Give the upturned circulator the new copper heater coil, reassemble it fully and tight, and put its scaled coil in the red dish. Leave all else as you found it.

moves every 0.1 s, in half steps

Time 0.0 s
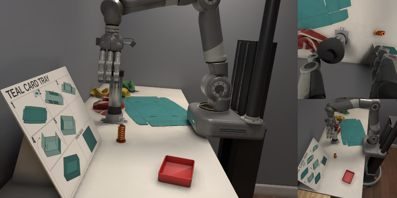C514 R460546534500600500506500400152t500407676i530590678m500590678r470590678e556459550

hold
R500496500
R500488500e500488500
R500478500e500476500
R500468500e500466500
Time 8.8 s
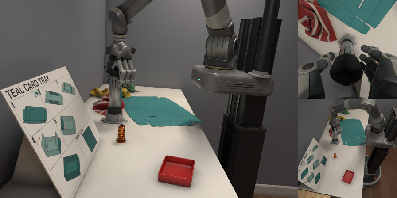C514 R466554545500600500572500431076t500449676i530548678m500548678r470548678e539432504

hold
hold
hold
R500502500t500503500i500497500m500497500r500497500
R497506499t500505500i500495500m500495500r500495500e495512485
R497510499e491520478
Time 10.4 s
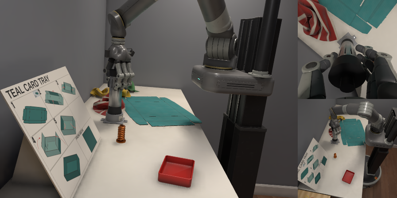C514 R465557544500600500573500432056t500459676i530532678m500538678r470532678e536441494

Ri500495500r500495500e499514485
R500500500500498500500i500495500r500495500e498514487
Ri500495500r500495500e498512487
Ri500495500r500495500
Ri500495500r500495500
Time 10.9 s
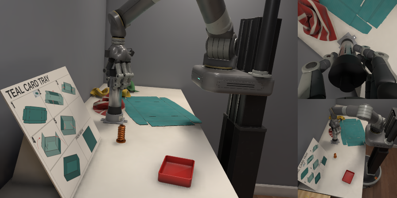C514 R465557544500600500574500432056t500459676i530525678m500538678r470524678e536445490

Ri500495500r500495500
Ri500495500r500495500
R500500500500492500500t500502500i500499500r500499500
R500500500500456500500t500513497i500495498m500493499r500495498
R501500502500418500500t500525493i500489495m500487497r500490496
R501498502500402500500t500532489i500483493m500484496r500487494
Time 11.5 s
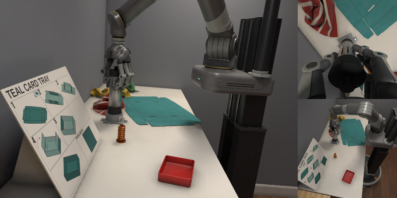C514 R465558544500600500592500460052t500461676i530522678m500537678r470520677e536440495

R500498500500398500500i500484494m500484496r500488495
R500498500500398500500t500531490i500484495m500483496r500486495
R500496500500398500500
R500496500498398501500
R500498500498400501500
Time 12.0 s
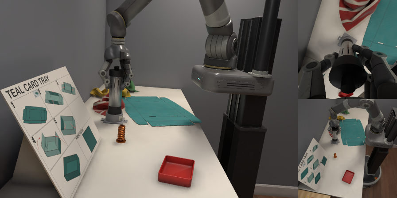C514 R465558544501600500584500555051t500462675i530521678m500537678r470520677e536429511

R500498500500400500500
R500496500500400500500
R500496500498400501500
R500498500498400501500
R500498500498400501500
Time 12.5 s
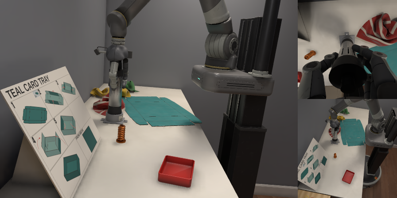C514 R466557544500600501501499600051t500463675i530521678m500537678r470520677e537423524

R500498500498400501500
R498498501497400499500
R498496501499400498500
R499498498500400500500
R499498498498400501500
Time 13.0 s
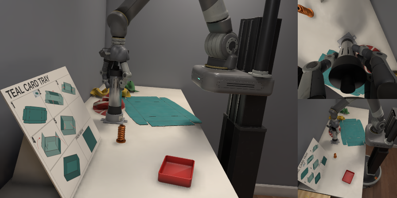C514 R466557544500600501424500565051t500462675i530521678m500537678r470520677e537420534

R499496498497400499500
R499496498499400498500
R499498498500400500500
R499498498500400500500
R499496498499400498500e499500516
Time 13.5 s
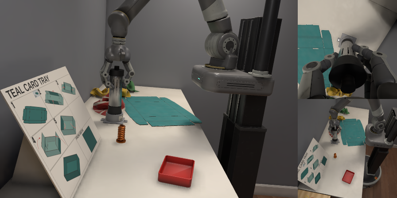C514 R465557544499600500407499463051t500462675i530521678m500537678r470520677e536419542

R499496498499400498500
R499498498500400500500
R501498497500400500500
R501496497502400499500
R501496497502400499500
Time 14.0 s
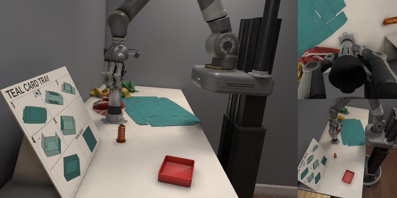C514 R465557544500600500479500402051t500462675i530521678m500536678r470520677e536419547

R501498497500400500500
R501498497500400500500
R501496497500400500500
R502496499500398500500
R502498499500398500500
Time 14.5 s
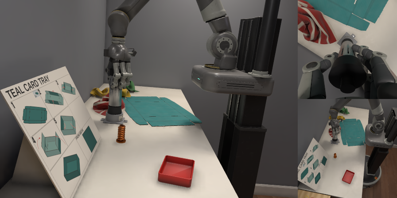C514 R465557544500600499569500428051t500462675i530521678m500536678r470520677e536419554

R502498499500408500500
R502498499500444500500
R502498499501482502500
hold
hold
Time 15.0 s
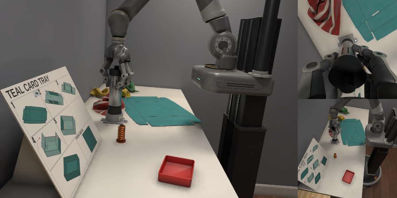C514 R465557544500600500594500466051t500462675i530521678m500536678r470520677e536419556

R500500500500500500500
hold
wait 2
R502498499t500526492i500486495m500485496r500488496
R502498499500502500500t500511498i500494498m500494499r500495499
Rt500499500i500501500m500501500r500501500
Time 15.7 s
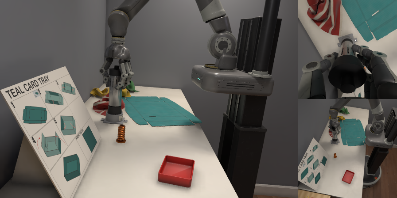C514 R465557544501600500594499465052t500461676i530521678m500537678r470520678e535419556

R500498500500508500500t500498500i500502500m500502500r500502500
R500498500501544502500t500498500i500503500m500503500r500503500
R500498500501580502500t500497500i500504500m500504500r500504500
R499498498500594500500t500490500i500517500m500510500r500517500
R500500500499598498500t500489500i500522500m500508500r500525499
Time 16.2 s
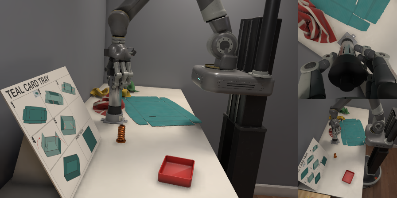C514 R465556544500600500557500418066t500455676i530531678m500544678r470531678e536419553

R500502500500600500500t500492500i500517500m500503500r500518500
R500500500500598500500t500499500m500498500
R502500499500596500500t500503500
R500500500500598500500
R500500500500598500500
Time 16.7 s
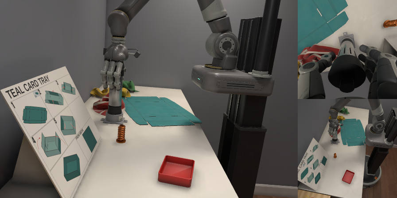C514 R465557544500600500465500406069t500452676i530544678m500544678r470545678e536419548

R500500500500598500500r500499500
R501500502500598500500
R500500500500596500500
R502500499500596500500e502502472
R500500500500598500500
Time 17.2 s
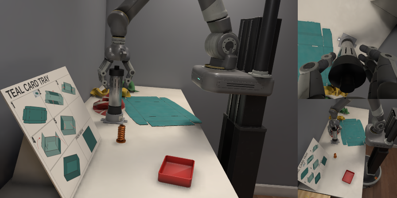C514 R465557544500600500403500474068t500453676i530544678m500544678r470544678e537419542

R500500500500598500500
R500500500500596500500
R500500500500596500500
R500500500500598500500
R500500500500598500500
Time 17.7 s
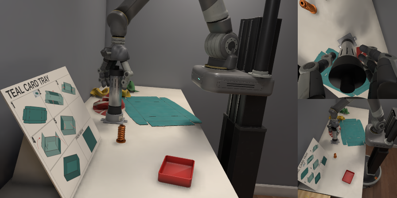C514 R465557544500600500423500564068t500453676i530544678m500544678r470544678e537420535

R500500500500590500500t500504500i500496500m500496500r500496500
R500498500500554500500t500505500i500495500m500495500r500495500
Rt500505500i500495500m500495500
Rt500505500i500495500m500495500r500495500
Rt500505500i500495500m500495500r500495500
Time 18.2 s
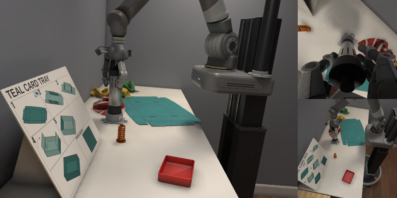C514 R465557544500600500449500586057t500458676i530538678m500538678r470538678e537421532

Rt500505500i500495500m500495500r500495500
Rt500505500i500495500m500500499r500495500
R502500499500498500500t500499500i500495500m500501500r500495500
Rt500499500i500495500r500495500
Ri500495500r500495500
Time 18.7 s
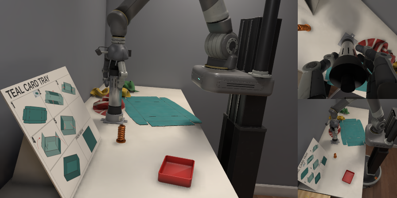C514 R465557544500600500448500585056t500460676i530531678m500539678r470531678e537421532

Ri500495500r500495500
R500500500500498500500i500495500r500495500
Ri500495500r500496500
Ri500495500r500496500
Ri500495500r500496500
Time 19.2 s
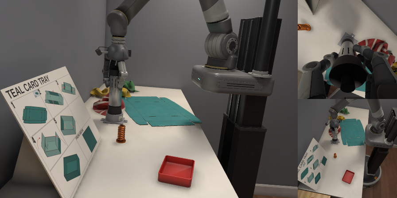C514 R465557544500600500447500585057t500460676i530524678m500539678r470525678e537421532

R500500500500498500500i500495500r500495500
R500500500500492500500t500501500i500499500r500499500
R500500500500456500500t500510498i500496498m500495499r500496498
R500500500500418500500t500520495i500492497m500490498r500492497
R500500500500402500500t500525492i500487495m500487497r500489496
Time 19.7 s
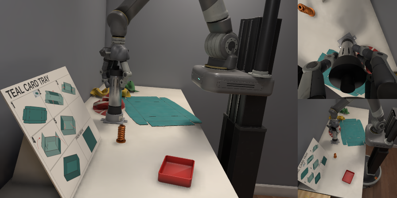C514 R466557544500600500416500554052t500462675i530522678m500537678r470523677e537420535

R500498500500402500500t500524493
R500498500500402500500t500524493i500487496m500487497r500488496
R498498501500400500500
R498498501499400498500e498498519
R498498501499400498500
